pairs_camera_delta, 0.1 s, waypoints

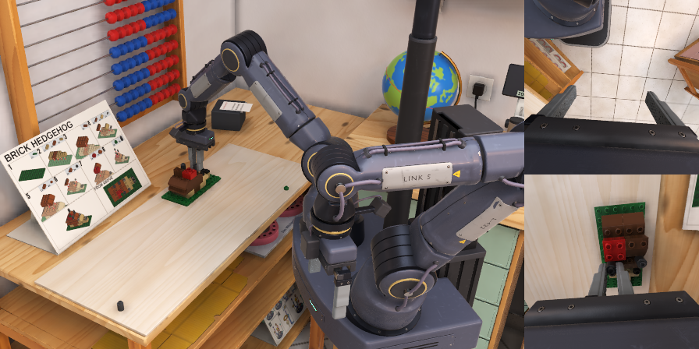R -201 -28 1886, -1 86 50, -87 -25 41, 14. L 108 191 1039, -1 87 50, 26 48 -84, 110. Base. Camera 1021, 1 -87 -50

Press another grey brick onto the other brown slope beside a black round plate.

R: position x=-1 y=+4 z=-1 rotation rx=-0.1 ry=-0.4 rz=-0.1 grip=-14 | L: position x=+1 y=+1 z=+0 rotation rx=+0.0 ry=+0.0 rz=+0.0 | base forward=+0 left=+0 turn_left=+0.0
